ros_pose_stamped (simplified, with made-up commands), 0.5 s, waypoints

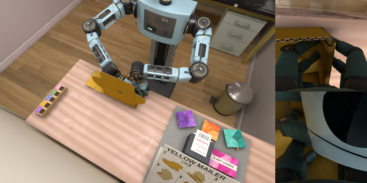R 524 67 77, 10 79 -61, 2 61 79, 0, tips 19 6 126, 19 14 133, -19 11 134, -19 3 127. L 458 68 30, -1 15 -99, -6 99 15, 7, tips 19 14 129, 19 -9 128, -19 -9 128, -19 13 129. Base. Camera 888 258 911, -42 -22 -88, -46 89 0
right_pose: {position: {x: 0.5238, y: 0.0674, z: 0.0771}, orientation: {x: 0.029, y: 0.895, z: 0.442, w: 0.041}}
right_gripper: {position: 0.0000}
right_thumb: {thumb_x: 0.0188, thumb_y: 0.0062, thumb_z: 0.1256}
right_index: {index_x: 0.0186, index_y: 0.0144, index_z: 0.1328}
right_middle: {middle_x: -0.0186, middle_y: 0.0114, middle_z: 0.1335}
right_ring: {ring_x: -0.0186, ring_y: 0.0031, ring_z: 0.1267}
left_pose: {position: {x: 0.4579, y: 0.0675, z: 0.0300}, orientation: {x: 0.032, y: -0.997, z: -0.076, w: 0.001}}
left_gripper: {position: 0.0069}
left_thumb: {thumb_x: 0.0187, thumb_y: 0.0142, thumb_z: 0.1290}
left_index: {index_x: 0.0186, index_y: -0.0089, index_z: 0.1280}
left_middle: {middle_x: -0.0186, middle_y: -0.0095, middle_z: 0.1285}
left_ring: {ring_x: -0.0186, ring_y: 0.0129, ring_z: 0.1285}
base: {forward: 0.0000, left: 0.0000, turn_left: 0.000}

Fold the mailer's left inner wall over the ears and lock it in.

right_pose: {position: {x: 0.5234, y: 0.0685, z: 0.0646}, orientation: {x: 0.028, y: 0.898, z: 0.437, w: 0.041}}
right_thumb: {thumb_x: 0.0189, thumb_y: 0.0032, thumb_z: 0.1274}
right_index: {index_x: 0.0186, index_y: -0.0047, index_z: 0.1252}
right_middle: {middle_x: -0.0186, middle_y: -0.0088, middle_z: 0.1244}
right_ring: {ring_x: -0.0186, ring_y: 0.0077, ring_z: 0.1252}
left_pose: {position: {x: 0.4582, y: 0.0662, z: 0.0277}, orientation: {x: 0.030, y: -0.997, z: -0.074, w: 0.004}}
left_gripper: {position: 0.0141}
left_thumb: {thumb_x: 0.0187, thumb_y: 0.0175, thumb_z: 0.1291}
left_index: {index_x: 0.0186, index_y: -0.0123, index_z: 0.1283}
left_middle: {middle_x: -0.0186, middle_y: -0.0129, middle_z: 0.1288}
left_ring: {ring_x: -0.0186, ring_y: 0.0164, ring_z: 0.1287}
base: {forward: 0.0000, left: 0.0001, turn_left: 0.000}
